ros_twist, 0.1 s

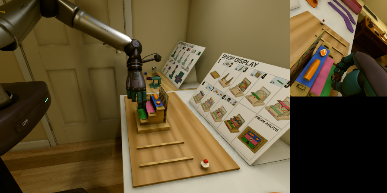R 469 158 95, 1 0 -100, -5 -100 0, 18, tips 15 32 125, 24 65 125, 6 65 125, -10 41 64, -22 39 57. Base. Camera 388 -365 392, 17 88 -45, 98 -19 0

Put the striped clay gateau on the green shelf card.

twist: {linear: {x: -0.004, y: -0.003, z: -0.004}, angular: {x: 0.00, y: 0.00, z: -0.05}}
gripper: {position: 0.003}
thumb: {thumb_x: 0.000, thumb_y: 0.000, thumb_z: 0.000}
index: {index_x: 0.000, index_y: 0.000, index_z: 0.000}
middle: {middle_x: 0.000, middle_y: 0.000, middle_z: 0.000}
ring: {ring_x: 0.000, ring_y: 0.000, ring_z: 0.000}
little: {little_x: 0.000, little_y: 0.000, little_z: 0.000}
cmd_vel: {linear: {x: 0.000, y: 0.000}, angular: {z: 0.00}}
